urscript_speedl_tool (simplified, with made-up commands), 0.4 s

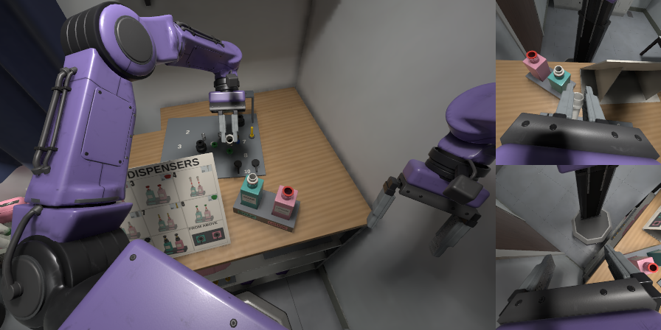R 274 388 135, -22 88 -42, -89 0 46, 94. L -51 456 423, 5 66 -75, -100 0 -6, 21. Base. Head 28 54. Camera 699, 0 81 59, 100 0 0

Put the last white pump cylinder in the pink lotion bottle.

right: speedl(in_tool([0.000, 0.000, 0.000, 0.00, 0.00, 0.00]), a=5)
right: rq_move(0)
left: speedl(in_tool([0.226, -0.195, 0.052, 0.28, 0.79, -0.14]), a=5)
left: rq_move(220)
set_base([0.000, 0.000, 0.000])
set_head([0.00, 0.00])
